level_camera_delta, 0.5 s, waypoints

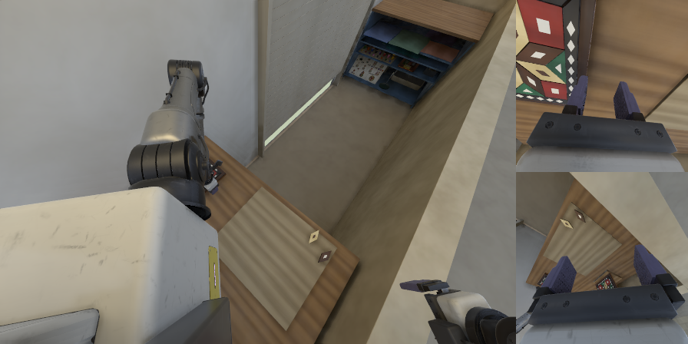R 328 424 -92, 0 100 0, 16 0 -99, 94. L -232 786 330, 0 100 0, 75 0 -66, 44. Base. Camera 1669, 0 88 47, 100 0 0

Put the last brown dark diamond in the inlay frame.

R500500500 L669500402500495500500 B500500500
